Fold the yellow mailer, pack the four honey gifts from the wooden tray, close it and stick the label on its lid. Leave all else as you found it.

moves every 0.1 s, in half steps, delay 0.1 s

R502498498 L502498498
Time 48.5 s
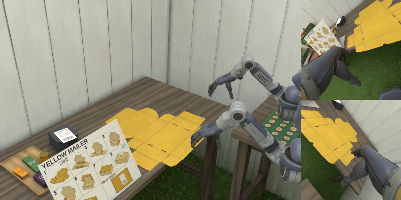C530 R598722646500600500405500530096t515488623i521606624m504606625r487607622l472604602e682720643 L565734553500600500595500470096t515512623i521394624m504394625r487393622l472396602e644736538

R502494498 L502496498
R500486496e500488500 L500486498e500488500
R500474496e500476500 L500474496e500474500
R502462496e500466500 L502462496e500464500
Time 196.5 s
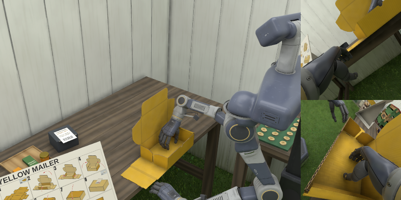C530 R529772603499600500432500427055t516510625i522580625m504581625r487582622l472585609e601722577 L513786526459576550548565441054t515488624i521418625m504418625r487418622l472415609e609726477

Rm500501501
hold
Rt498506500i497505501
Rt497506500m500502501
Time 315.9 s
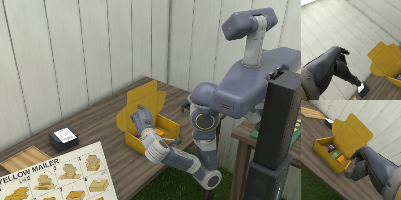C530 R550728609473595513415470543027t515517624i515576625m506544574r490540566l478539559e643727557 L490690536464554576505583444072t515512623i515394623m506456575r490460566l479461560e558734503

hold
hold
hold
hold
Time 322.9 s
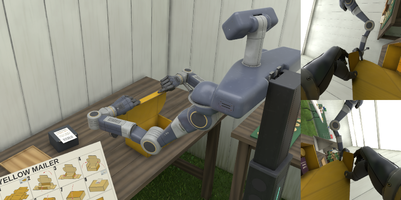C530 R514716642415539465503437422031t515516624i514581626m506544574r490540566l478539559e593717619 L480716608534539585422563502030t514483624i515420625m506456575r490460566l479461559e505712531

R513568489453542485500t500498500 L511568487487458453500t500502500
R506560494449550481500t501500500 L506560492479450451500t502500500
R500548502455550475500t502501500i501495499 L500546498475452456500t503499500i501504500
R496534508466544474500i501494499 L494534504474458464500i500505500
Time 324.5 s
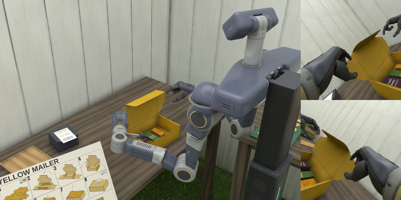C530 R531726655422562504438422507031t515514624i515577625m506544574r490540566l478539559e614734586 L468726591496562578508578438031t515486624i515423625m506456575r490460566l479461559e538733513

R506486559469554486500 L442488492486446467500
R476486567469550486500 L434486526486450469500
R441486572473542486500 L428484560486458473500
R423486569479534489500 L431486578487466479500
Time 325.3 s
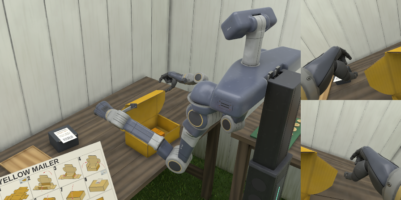C530 R521723678439577518447443562032t515514624i515579625m506544574r490540566l478539559e605732594 L445722601481577561562557447032t515486624i515421626m506456575r490460566l479461559e532730522

hold
hold
hold
L502500500
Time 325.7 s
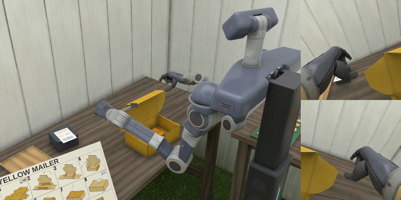C530 R521723677439577518446443562032t515514624i515579625m506544574r490540566l478539559e605732594 L445722601481577561563557447032t515486624i515421626m506456575r490460566l479461559e532729522

R500498498
L502500500
R500500500 L502502500
hold
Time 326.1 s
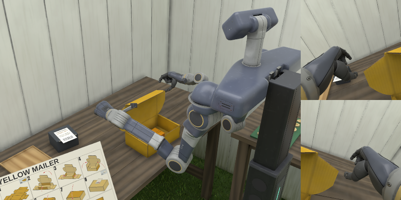C530 R521722677439577518446443562032t515514624i515579625m506544574r490540566l478539559e605732594 L445723602481577561562557447032t515486624i515421626m506456575r490460566l479461559e532729522

hold
R502498498
R497500488 L512500505
R486502469500502498500 L531502518498500500500
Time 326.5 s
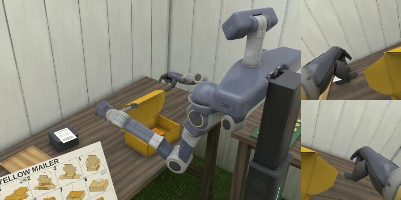C530 R521723678439577518446443562032t515514624i515579625m506544574r490540566l478539559e604732594 L445723602481577561563557447032t515486624i515421626m506456575r490460566l479461559e532730522

R487502457 L541502517
R503500460 L538500498
R516498461 L539498482
R519498453 L547498479
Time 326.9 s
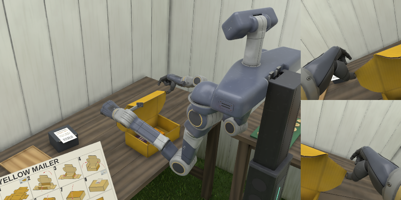C530 R520723670440577519447443562032t513514624i515579625m506544574r490540566l478539559e607733590 L453723603481578560563557446032t513485624i515421626m506456575r490460566l479461559e536731520

R515498447496496502500 L553498485502504498500t504501500
R506498444490490505500t507499501 L557498494504510492500t507501501
R493502445479478509500t511500501 L556502506509522481500t510500501
R483506453467464514500t511500501 L545506515514536467500t510500501
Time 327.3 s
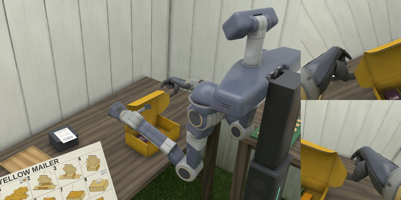C530 R523723659437577512444445562032t510514624i515579625m506544574r490540566l478539559e613734584 L464723600487577563562556444033t511486624i515421626m506456575r490460566l479461559e542733514

R474508468457450521500t509501501 L531508524519550455500
R469506480448438527500 L518504531525562447500
R473500488446440525500 L512500529525560445500t505499500
R479494491451448521500t504501500 L511496521519550451500
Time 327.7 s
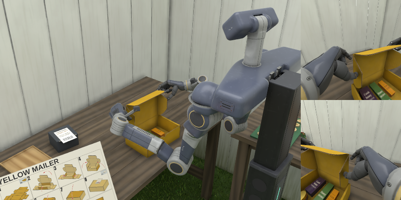C530 R517725651432562461429455554033t517514625i515579625m506544574r490540566l478539559e607732593 L471724606539562568553545428033t516487625i515421626m506456575r490460566l479461559e532730520

R489494489465464514500 L513496511512536467500
Rt501502499 L510496503507516484500t502498500
hold
R502498494500500500500t500502499 Lt501498499
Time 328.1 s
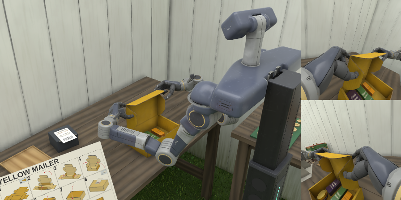C530 R515723649439546436421459546032t518514625i515579625m506544574r490540566l478539559e599728603 L474723609565546561546541421033t518486625i515421626m506456575r490460566l479461559e521724527

Rt500501500 Lt500498499
Rt499501500
R509504491507500508500 L509504491508500506500t499498500
R526510474519500521500 L526508474521500519500t498498500
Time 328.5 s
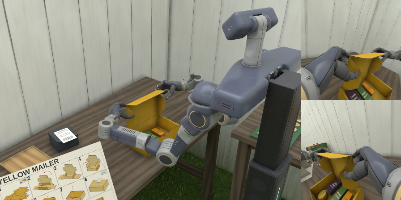C530 R515723649438546436421458546032t517515624i515580625m506544574r490540566l478539559e599728604 L474723608564546562546542422032t518486624i515421626m506456575r490460566l479461559e521724527

R539514458528500534500t499501500 L541514460534502530500
R545520451536498540500t499500500 L547522453542504535500t498499500
R547530453537496542500 L547532453544504535500
R543540455537494542500t499500500i501499500 L545538457542504537500
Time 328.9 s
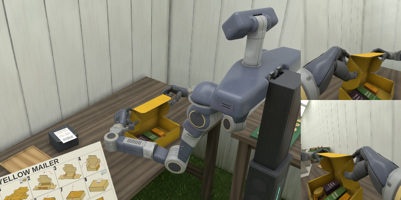C530 R523727640428542445435431532032t516515624i515580625m506544574r490540566l478539559e606732594 L482727600555542572531570436031t515484624i515420626m506456575r490460566l479461559e530729521

R539546458537494542500 L541546460542506537500t499500501
R534552462537494542500t499500501i501498500 L536552464542506537500
R528542474525490518500 L526540472516510525500t500501500i500502499
R521518485502482472500i500498500 L513518479472518502500t500501500
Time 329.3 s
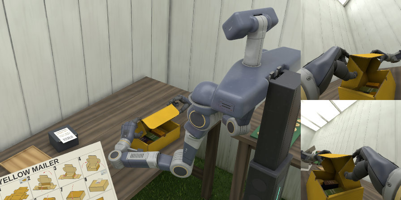C530 R531737633418533452459409508032t514514625i515580625m506544574r490540566l478539559e610733589 L490737592548533581508591459032t514485625i515420626m506456575r490460566l479461559e535731517

R514498493478480436500 L507498486437520478500
R510490497459486423500 L505490490424514459500i500502500
R506488498447496422500 L502488494421504447500t501500500
R502488498439504426500t501500499 L502488498424496439500
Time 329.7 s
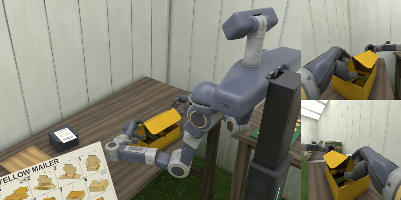C530 R535738631446552434422440517032t514514625i515580625m506544574r490540566l478539559e610733591 L492738588566552554516560422033t514486625i515420625m506456575r490460566l479461559e532731517

R500488498432512432500i500498500 L502488500432488434500i500503501
R498488496428524439500 L502488500438476430500
R497492490436542460500i499498500 L510492503460458437500
R499498480457564489500 L522500501489436457500
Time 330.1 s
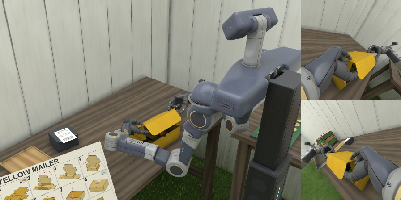C530 R534735630457536417411498545031t515514624i515578625m506544574r490540566l478539559e609733593 L493735589583536542544502410032t515486625i515422626m506456575r490460566l479461559e531730517

R504498476478560505500 L524500496503440478500
R507496486492532505500 L514496493504468492500i499500499
Ri500501500 Li499500499
hold
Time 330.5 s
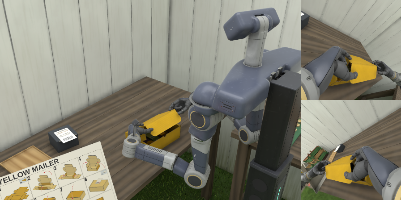C530 R534734627432524431430507571031t515514624i515578625m506544574r490540566l478539559e622734576 L496734589569525568571493430032t515486625i515422625m506456575r490460566l479461559e548734506

hold
hold
L504496494i500499500
R506496494 L504496492
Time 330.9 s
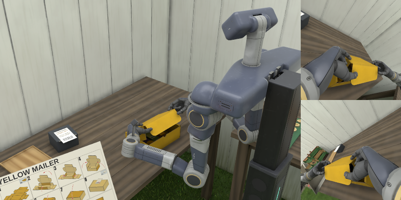C530 R533734627432524431430507571032t515514624i515579625m506544574r490540566l478539559e622734576 L495735590570525568571493430032t515486625i514421625m506456575r490460566l479461559e548734506

L504496494
L502498498
R502500498
Ri501500500
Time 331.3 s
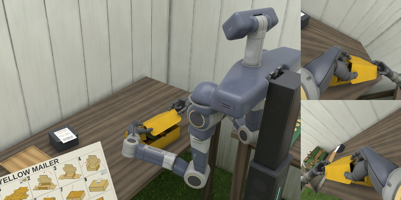C530 R534734627432524431430507571032t515514624i515579625m506544574r490540566l478539559e622734576 L496734589570525568571493430032t515486625i515420625m506456575r490460566l479461559e549734505

R502498498502500500500 L502500498502500500500
R502502492517512511500 L508502499513488515500i501501501
R501508484536528526500 L516508499526472538500
R504510476548538533500 L522510495533464550500
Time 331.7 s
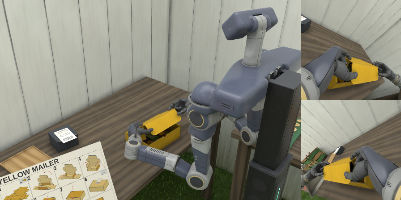C530 R534735627426526438435496576032t515514624i516580625m506544574r490540566l478539559e624734573 L496735589563525574575504434032t515486625i515420626m506456575r490460566l479461559e551735503

R505512480550536529500i499500500 L518512495531466548500i500501500
R503514490547528521500i499499500 L510514499523472544500
R498514496543524517500 L506516502517476543500
R498514496543522517500 L506516502517478543500i500501499
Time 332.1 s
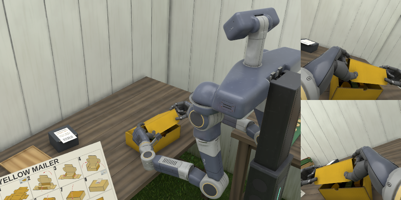C530 R534737624410527467458456579032t516514624i515580625m506544574r490540566l478539559e636730561 L498737589535526590579544457032t516486625i515421626m506456575r490460566l479461559e563733490

R501520490543522517500 L510520499517478543500
R505526486541524515500i500499500 L512528495515476541500i499501499
R509530487533522510500 L512532493510478535500t498500500
R509528489524516504500 L511530491504482524500
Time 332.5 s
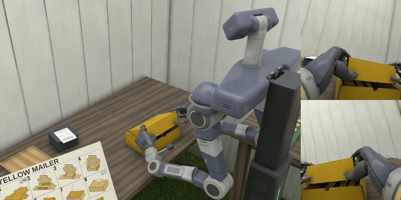C530 R534742623403523491477430568032t516514624i515580625m506544574r490540566l478539559e636729556 L499742589511523597567570476032t516486625i515421625m506456575r490460566l479461559e566731488

R507518490503504488500 L508518493490494501500
R506504492478494473500 L506506494473506478500t497499499i500501500
R508498495466490464500 L506498492464510468500
R510500497470490462500 L505498490462510470500t500499500i500501501
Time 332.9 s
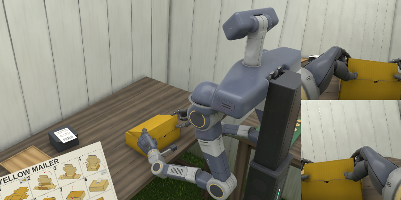C530 R535746621407534490469437571032t515514624i515580626m506544574r490540566l478539559e638728553 L501746588511534593570564468032t514486624i515420625m506456575r490460566l479461559e569730485

R510504499476490464500i500498499 L501502492463510476500
R508508501478490465500i500497499 L500508494463510480500t501500501
R506514500488490461500e508506529 L502516494461510489500
R506520500499492458500i500497500 L502522494458508499500i500501500
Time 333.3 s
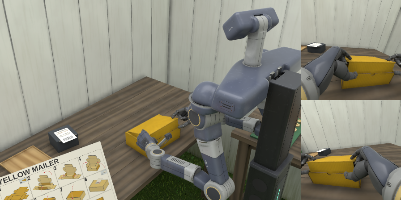C530 R537748620421556476449461576032t515514624i515580625m506544574r490540566l478539559e647727559 L502748586525556579576540448032t514485625i515421626m506456575r490460566l479461559e566730480

R506526498508496462500 L502526494463504510500
R504528498516498469500 L502528496471502516500
R502524496517500479500 L502524498479500519500
R502518496517502487500 L502518498485498515500
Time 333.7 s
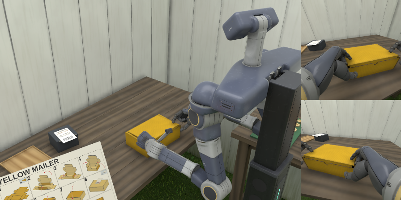C530 R539754621438576479438470572031t515514624i515578625m506544574r490540566l478539559e645728562 L502754584522575562571531437031t514485625i515421626m506456575r490460566l479461559e563730481

R502510498510502493500i500500501 L502510498493498510500
L502502498498500504500i500501499
L502500500
Ri500501500
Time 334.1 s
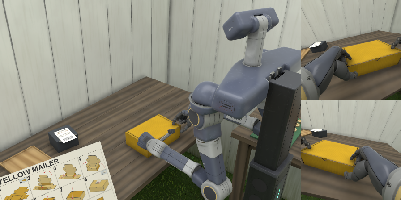C530 R539755620441580484437468571031t515514624i515578626m506544574r490540566l478539559e645728561 L502756584516580558570532436031t514485625i515421625m506456575r490460566l479461559e563730480

R502494500502498500500 L500494498500502502500
R517464509510488499500i500502500 L489464483499512510500i500499500
R533432522518476497500 L478432467499524520500
R536428530528464496500 L470428462496536530500
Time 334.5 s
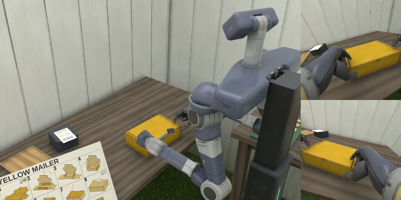C530 R541750622443581485433465565032t515514624i515579626m506544574r490540566l478539559e646728562 L500750582516581557564536432031t514485625i515421625m506456575r490460566l479461559e563731481

R536444536536454496500 L462442466496546536500
R535462544540450497500 L454462467497550540500
R535478550540450497500 L448478465497550540500
R535484552540450497500 L446484463497550540500
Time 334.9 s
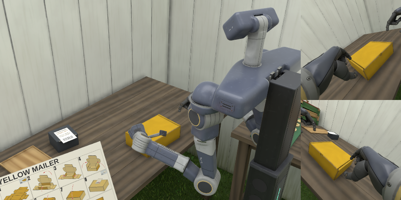C530 R550739631450586490416454527032t515514624i515579626m506544574r490540566l478539559e635732567 L491740574510586550526546415032t514485625i515421625m506456575r490460566l479461559e557734495

R535488548538454496500 L448488465498546538500
R522492527522470497500 L469492478496528524500
R510498507 L493496490498510508500
hold
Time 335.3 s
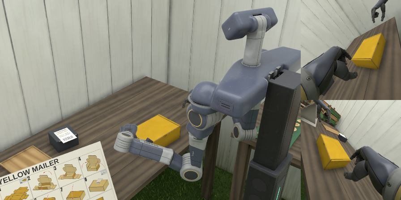C530 R555737640453588496412453493032t515514624i515579626m506544574r490540566l478539559e616734579 L481738568504588547492547412032t514485625i515421625m506456575r490460566l479461559e544733514

hold
hold
hold
R498500502502500500500 L498502502
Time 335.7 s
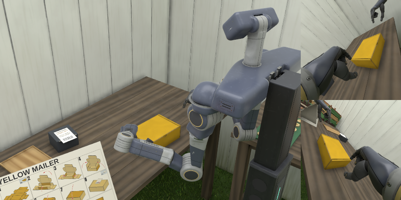C530 R555738640453588496412453493032t515514624i515579626m506544574r490540566l478539559e615734579 L482738568504588547492547412032t514485625i515421625m506456575r490460566l479461559e544733514

R498502502 L498502504
R498502502
L502500500
hold
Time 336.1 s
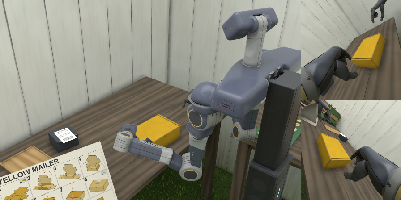C530 R554738641453588496412453493032t515514624i515579626m506544574r490540566l478539559e615734579 L481738568504588547492547412032t514485625i515421625m506456575r490460566l479461559e543733514

hold
hold
B499501495
B497502481
B493504464
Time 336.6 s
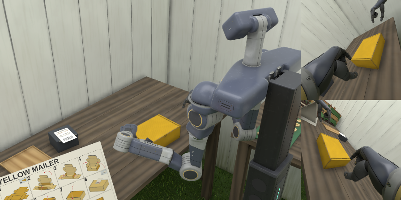C530 R556738641453588497412453494032t515514624i515579626m506544574r490540566l478539559e615734579 L482738569505588546491547412032t514485625i515421625m506456575r490460566l479461559e543733514

B490505449
B489506441
B488507438
B489506442
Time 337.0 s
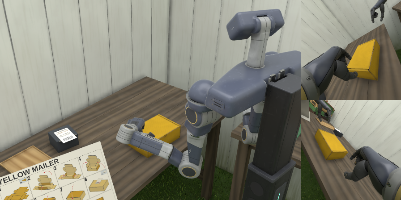C530 R576738642453588504412453508032t515514624i515579626m506544574r490540566l478539559e624734572 L492738583512588545477547415032t514485625i515421625m506456575r490460566l479461559e543733518

B491505452
R498500500 L498500500 B494503467
B497502484
hold
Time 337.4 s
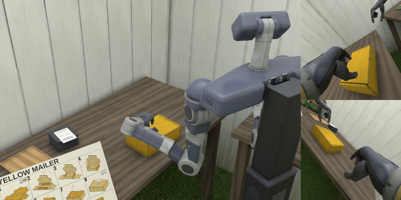C530 R592738640454588510414453519032t515514624i515579626m506544574r490540566l478539559e632734564 L501738593518588543466547418032t514485625i515421625m506456575r490460566l479461559e544733523

hold
hold
hold
hold
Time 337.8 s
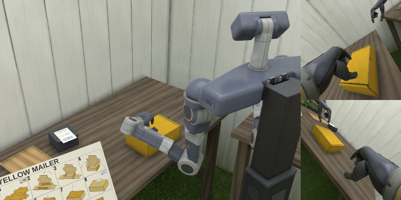C530 R592738640454588510414453519032t515514624i515579626m506544574r490540566l478539559e632734564 L501738593518588543466547418032t514485625i515421625m506456575r490460566l479461559e544733523

L448492495507472510500t501493500i500506501
L394488491513444521500t501488500i500511501
L376486488516436525500t500498499i500503500
L374486490516434527500t501487497i501512497m500500498r500500498l500499499
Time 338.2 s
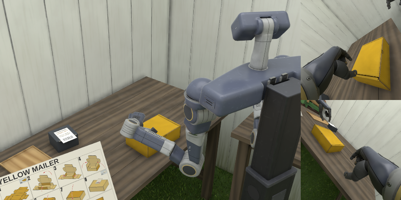C530 R592738640454588510414453519032t515514624i515579626m506544574r490540566l478539559e632734564 L485737592497586551484549415020t515477625i515428626m506456575r490460566l479461559e545734521

L374486492516434527500t500497500i500504500m500500499r500500499l500499500
L374486494516434527500t501491498i501510498m500500499
L376488496516434527500t502479493i503522493m500500497r500499498l501500498
L376488496516432527500t500497499i500504499m500500501r500500501l501500500
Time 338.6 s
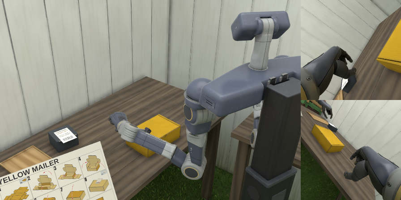C530 R592738640454588510414453519032t515514624i515579626m506544574r490540566l478539559e632734564 L456733591456576548515559421007t516469623i516438624m506456573r490460565l478460559e547734517

L374488496516432529500t499509503i498490503
L380490498514438527500
L414500503509456519500
L450510503505476510500
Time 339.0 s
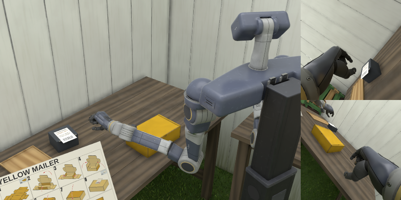C530 R592738640454588510414453519032t515514624i515579626m506544574r490540566l478539559e632734564 L428731590425560528535572440012t515472624i515434625m506456574r490460566l479461559e544733525

L466516502503484508500
L468516502504486506500
L468518502504488504500
L466520502504488504500
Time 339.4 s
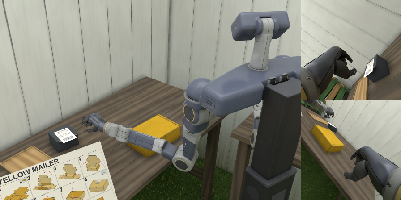C530 R592738640454588510414453519032t515514624i515579626m506544574r490540566l478539559e632734563 L420734590419555520538575446014t515474625i515433625m506456574r490460566l479460559e539732527

L466536504502490504500
L463562510
L463578512500498502500
L474558506
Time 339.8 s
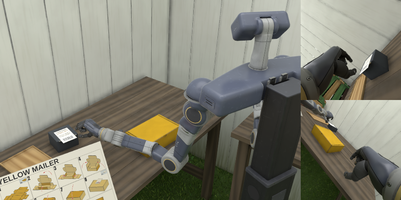C530 R592738640454588510414453519032t515514624i515579626m506544574r490540566l478539559e632734563 L411745591417554515540576450014t515474625i515433625m506456574r490460566l479460559e527731523

L490528503
L500508502
hold
hold
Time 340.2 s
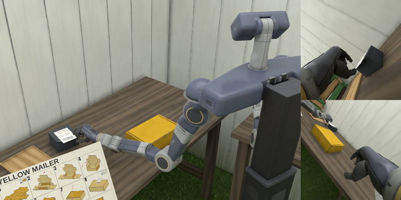C530 R592738640454588510414453519032t515514624i515579626m506544574r490540566l478539559e632734563 L408752592417553515540577450014t515474625i515433625m506456574r490460566l479461559e520729522

hold
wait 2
L502496498
L504496498
hold
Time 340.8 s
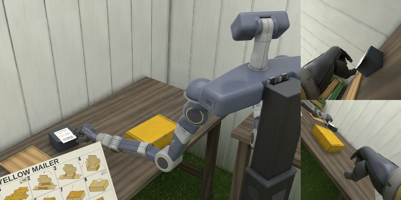C530 R592738640454588510414453519032t515514624i515579626m506544574r490540566l478539559e632734563 L408751592417553515540577450014t515474625i515433625m506456574r490460566l479460559e520729522

L502498498
hold
hold
L486512503
L467522508
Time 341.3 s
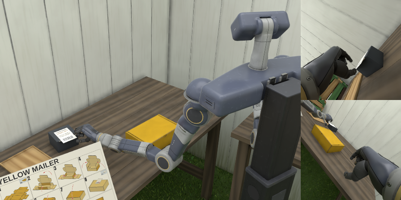C530 R592738640454588510414453519032t515514624i515579626m506544574r490540566l478539559e632734563 L408752592417553515540577450014t515474625i515433625m506456574r490460566l479461559e521729522

L463518508
L467510508
L476504506
L484500505
